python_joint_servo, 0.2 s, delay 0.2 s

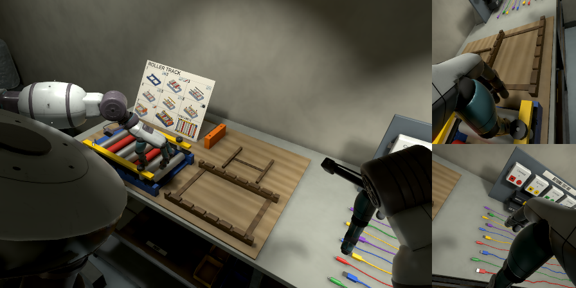R joints 105 59 -45 126 -111 102 -126, 636 -255 319, 0 0 -100, 100 0 0, 119, tips 21 -14 152, 30 130 154, 6 130 155. L joints 88 96 -61 127 99 -50 -13, 536 400 126, -1 0 -100, -75 66 0, 39, tips 13 -26 153, 30 -85 154, 6 -86 154. Torso joints 413. Base. Camera 128 -288 795, 59 56 -59, 72 -70 6
right.servo_j([1.826, 1.037, -0.786, 2.193, -1.933, 1.774, -2.196])
right.gripper.move(0.119)
right.move_thumb(0.021, -0.014, 0.152)
right.move_index(0.030, 0.130, 0.154)
right.move_middle(0.006, 0.130, 0.155)
left.servo_j([1.528, 1.678, -1.064, 2.211, 1.734, -0.874, -0.229])
left.gripper.move(0.039)
left.move_thumb(0.013, -0.026, 0.153)
left.move_index(0.030, -0.085, 0.154)
left.move_middle(0.006, -0.086, 0.154)
torso.move(0.413)
base.move(0.000, 0.000, 0.000)

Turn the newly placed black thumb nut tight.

right.servo_j([1.826, 1.034, -0.787, 2.192, -1.934, 1.775, -2.196])
left.servo_j([1.510, 1.756, -1.077, 2.289, 1.742, -0.823, -0.223])
left.gripper.move(0.031)
left.move_thumb(0.022, -0.034, 0.152)
left.move_middle(0.006, -0.086, 0.155)
